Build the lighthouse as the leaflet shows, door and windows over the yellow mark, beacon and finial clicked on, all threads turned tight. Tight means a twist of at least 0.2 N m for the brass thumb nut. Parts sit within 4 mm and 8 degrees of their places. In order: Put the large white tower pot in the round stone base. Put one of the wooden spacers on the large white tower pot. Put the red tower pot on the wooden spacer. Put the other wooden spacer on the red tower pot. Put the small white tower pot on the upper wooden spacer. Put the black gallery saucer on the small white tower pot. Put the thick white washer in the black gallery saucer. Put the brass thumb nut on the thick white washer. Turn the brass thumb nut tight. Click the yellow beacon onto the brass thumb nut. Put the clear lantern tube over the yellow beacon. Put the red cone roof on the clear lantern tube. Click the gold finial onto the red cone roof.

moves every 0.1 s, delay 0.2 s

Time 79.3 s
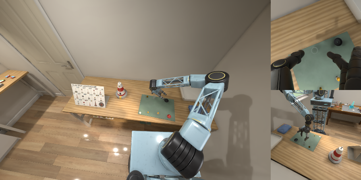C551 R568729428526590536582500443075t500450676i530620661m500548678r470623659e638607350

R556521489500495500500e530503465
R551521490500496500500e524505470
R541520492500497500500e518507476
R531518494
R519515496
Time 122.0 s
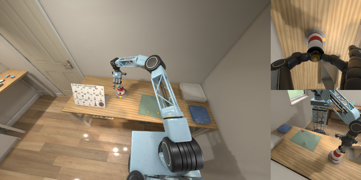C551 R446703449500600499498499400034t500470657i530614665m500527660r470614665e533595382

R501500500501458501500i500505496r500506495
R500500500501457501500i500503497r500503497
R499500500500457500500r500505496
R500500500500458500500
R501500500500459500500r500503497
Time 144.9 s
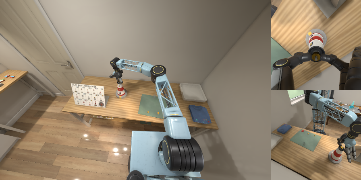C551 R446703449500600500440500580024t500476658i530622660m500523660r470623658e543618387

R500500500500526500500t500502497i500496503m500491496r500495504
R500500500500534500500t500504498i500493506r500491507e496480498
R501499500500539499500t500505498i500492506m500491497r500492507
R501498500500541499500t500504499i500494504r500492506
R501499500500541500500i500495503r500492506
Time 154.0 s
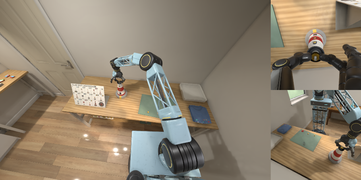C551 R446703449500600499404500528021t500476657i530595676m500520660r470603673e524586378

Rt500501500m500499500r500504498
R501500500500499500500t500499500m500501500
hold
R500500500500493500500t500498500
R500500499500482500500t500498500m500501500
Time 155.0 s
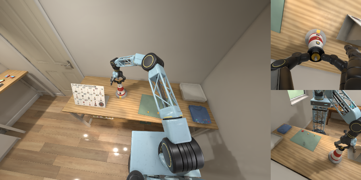C551 R446703449500600499404500471034t500470657i530607670m500527660r470613667e528590380

R500500500500457501500i500512491r500507494
R502500500501458500500i500508493
R500500500501458500500i500503497
R499500499500458500500i500505496
R501500500500459501500i500505496
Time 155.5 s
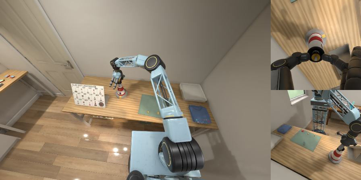C551 R446703449500600500456500410034t500470657i530620661m500528660r470624657e533594382

R502500501500459501500i500504496
R500499500500459500500
R499500500500459500500i500502498
R500501500500459500500i500503497r500500499
R501500501500459501500i500505496
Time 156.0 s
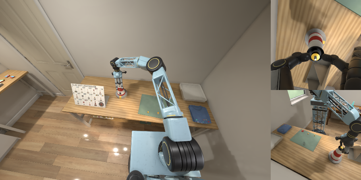C551 R446703449500600500532500405034t500470657i530621660m500528660r470624657e536599384

R501500500500458501500r500501499
R500500499500458500500i500502498
R499500500500459500500
R499499500500462501500
R500500500500466501500
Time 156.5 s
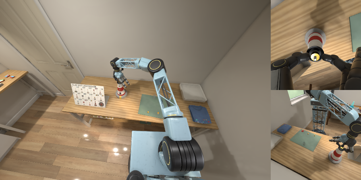C551 R446703449500600499590500456034t500470657i530625657m500528660r470625656e538604385

R501500500500476500500
R500500500500489500500
hold
hold
hold
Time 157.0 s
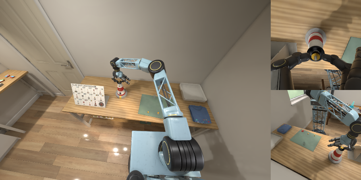C551 R446703449500600499600500491034t500470657i530625657m500528660r470625657e539606385

Rt500503501m500496500
R500500500500501500500t500505501m500495500
Rm500495500
Rt500504500m500495500
Rt500503500m500495500
Rt500501499m500495498r500499501
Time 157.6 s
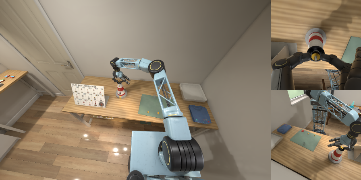C551 R446703449500600499600500490024t500475658i530625657m500522661r470625657e539606385

Rt500507495i500495505m500485492r500494505
R500500500501502500500t500513491i500493506m500476485r500493506
R500499500501511500500t500515491i500493506m500475484r500492506
R500499500500521500500t500516492i500492506m500473485r500492506
R500499500499527500500i500492506r500492506
R500499500500529500500i500492506r500492505
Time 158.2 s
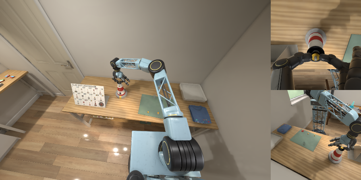C551 R446703449500600500597500474020t500477657i530617664m500520659r470616664e539605385

R500499500500529499500i500492505m500473484r500492505
R500499500500529499500i500493505r500492505
R500499500500528500500i500495503r500492505
R500499500500527500500i500496502r500492505
R500499500500526500500i500500499r500493503
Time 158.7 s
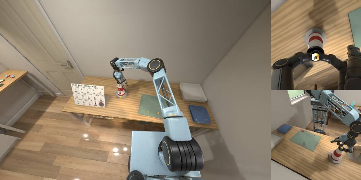C551 R446703449500600500569500428019t500477657i530606672m500520660r470603672e538602384

R500499500500526500500i500498501r500496502
R500499500500525500500i500495502m500473483r500497501
R500499500500524500500
R500499500500524499500
R501499500499524499500i500495502r500499500
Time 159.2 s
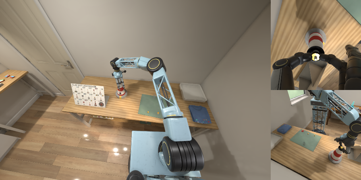C551 R446703449500600500532500405019t500477657i530600674m500520660r470596676e536600384

R501499500500523500500
R501499499500522500500
R501499499500522500500
R500500500500523500500
R500499499500523500500
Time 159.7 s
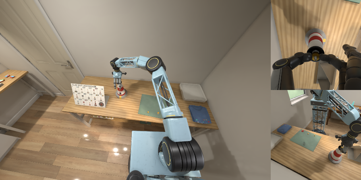C551 R446703449500600500488500401019t500477657i530595676m500520660r470595676e535597383

R501499499500522500500
R501499499500522500500
R501499499500523500500
R501499499499523500500
R501499499499522500500
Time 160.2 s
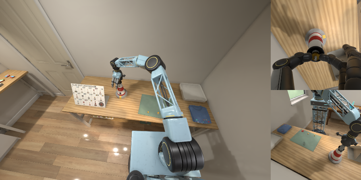C551 R446703449500600500447500415019t500477657i530594676m500520660r470595676e533594382

R501499499500522500500
R501499499500523500500
R501499499500523500500
R501499499500522500500
R501499499500522500500
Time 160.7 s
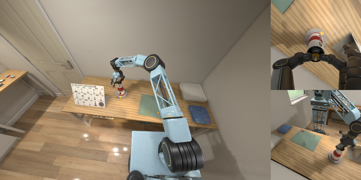C551 R446703449500600500416500445019t500477657i530594676m500520660r470595676e531592381

R501499499500522500500
R501499499500523500500
R501499499500523500500
R501499499500522500500
R500499499500522500500
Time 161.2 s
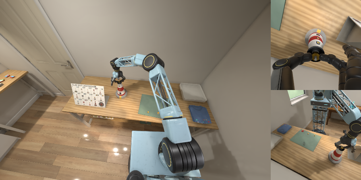C551 R446703449500600500401500490019t500477657i530594676m500520660r470595676e528589380

R500499499500523500500
R501499499500521500500
R501499499500513500500
hold
hold
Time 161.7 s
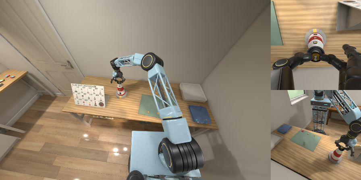C551 R446703449500600500403500525019t500477657i530594676m500520660r470595676e526587379

Rt500512495m500478488
R500499499500499500500t500504498m500492496
Rt500499500m500499500
Rm500501500
Rt500499500
R501500499500498500500
R501500499500488500500t500497499m500502499
R500500499500476500500t500494500i500510495m500506499r500510495
